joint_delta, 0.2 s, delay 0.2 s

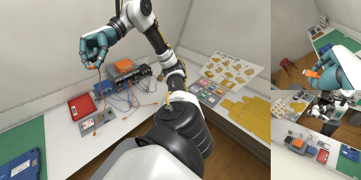R joints 47 65 123 141 -81 49, 289 -164 601, -59 66 -46, 75 66 -1, 5, tips 16 32 124, 16 59 125, 7 45 63, -10 43 56, -22 42 51. Torso joints 448. Base. Head -50 48. Camera 42 -68 748, 43 -51 -75, -77 -64 0

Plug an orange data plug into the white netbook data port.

R503494503495499506495t501511497i502490496m500500500r500499500l500500500 B496476387 E501500
